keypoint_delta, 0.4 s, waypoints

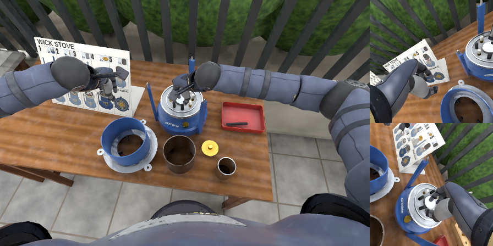R -11 545 420, 0 100 0, -58 0 81, 11, tips 15 28 124, 15 66 126, 6 43 74, -10 40 66, -22 39 60. L -240 482 392, 0 100 -1, 9 -1 -100, 12, tips 15 -28 124, 15 -66 125, 6 -44 74, -10 -40 66, -21 -39 60. Base. Head -5 60. Camera 737, 0 87 50, 100 0 0

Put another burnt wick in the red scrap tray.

R501521499497499503503500496t500501500i499500500m500500500r500500499l500500499 L500500500500500504501500495t500500500i500500500m500500500r500500500l500500500 E501499
